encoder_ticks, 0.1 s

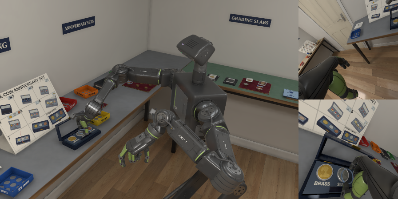R joints 90 26 -109 82 -118 94 -52, 562 -218 38, 1 -1 -100, 36 -93 1, 26, tips 16 18 107, 17 74 108, 7 44 67, -10 42 59, -21 40 54. L joints 59 76 -38 138 70 -90 55, 381 281 202, -1 0 -100, -100 0 1, 77, tips 15 -1 125, 24 -93 125, 6 -93 125, -10 -40 66, -22 -39 60. Torso joints 420. Base. Camera 609 1183 944, -25 -86 -45, -97 25 6
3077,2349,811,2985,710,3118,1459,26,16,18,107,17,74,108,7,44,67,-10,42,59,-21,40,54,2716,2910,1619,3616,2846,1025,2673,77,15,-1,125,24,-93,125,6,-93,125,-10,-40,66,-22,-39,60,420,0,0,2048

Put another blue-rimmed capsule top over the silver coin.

3067,2334,810,2948,706,3103,1443,11,16,20,106,17,68,107,7,44,66,-10,42,59,-21,41,53,2716,2910,1620,3616,2846,1024,2673,76,15,-1,125,24,-92,125,6,-93,126,-10,-40,66,-22,-39,59,420,0,0,2048
